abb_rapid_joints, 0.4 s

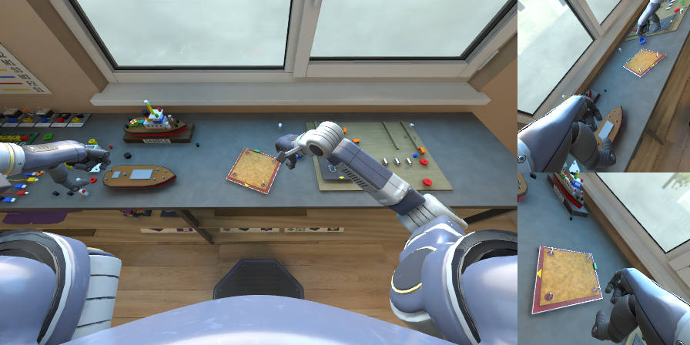R joints 45 53 -82 104 40 -70 24, 495 -91 100, 0 0 -100, 88 47 0, 20, tips 16 22 106, 17 72 107, 6 44 74, -10 40 66, -22 39 60. L joints 102 64 -59 106 92 -94 -31, 344 420 232, 0 -1 -100, -87 48 0, 21, tips 17 -22 107, 17 -72 108, 6 -43 74, -10 -40 66, -21 -39 60. Torso joints 563. Base. Head 0 57. Camera 102 1 631, 54 0 -84, 0 -100 0
T_ROB_R: MoveAbsJ [45.5,53.2,-82.3,103.9,40.4,-70.1,23.9], vmax, fine, tool0;
T_ROB_R: g_MoveTo 20.4;
T_ROB_R: Set_thumb [16.5,22.3,106.4];
T_ROB_R: Set_index [16.9,71.8,107.1];
T_ROB_R: Set_middle [6.2,43.7,74.2];
T_ROB_R: Set_ring [-10.0,40.2,66.3];
T_ROB_R: Set_little [-21.6,39.3,60.0];
T_ROB_L: MoveAbsJ [102.1,64.1,-58.9,106.1,91.9,-93.7,-30.9], vmax, fine, tool0;
T_ROB_L: g_MoveTo 20.5;
T_ROB_L: Set_thumb [17.0,-22.2,106.6];
T_ROB_L: Set_index [16.7,-72.0,107.5];
T_ROB_L: Set_middle [6.1,-43.4,74.2];
T_ROB_L: Set_ring [-9.7,-40.2,66.3];
T_ROB_L: Set_little [-21.4,-39.1,59.7];
Set_torso [563.2];
Set_base [0.0,0.0,0.0];
Set_head [0.0,57.3];

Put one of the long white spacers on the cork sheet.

T_ROB_R: g_MoveTo 55.8;
T_ROB_R: Set_thumb [17.1,-1.0,123.2];
T_ROB_R: Set_index [19.2,97.3,124.8];
T_ROB_R: Set_middle [5.1,70.1,115.3];
T_ROB_R: Set_little [-21.4,39.3,60.1];
T_ROB_L: g_MoveTo 20.6;
T_ROB_L: Set_thumb [17.3,-22.5,106.7];
T_ROB_L: Set_index [16.7,-72.1,107.6];
T_ROB_L: Set_middle [6.1,-43.2,74.7];
T_ROB_L: Set_ring [-9.8,-40.5,66.7];
T_ROB_L: Set_little [-21.1,-38.4,58.9];
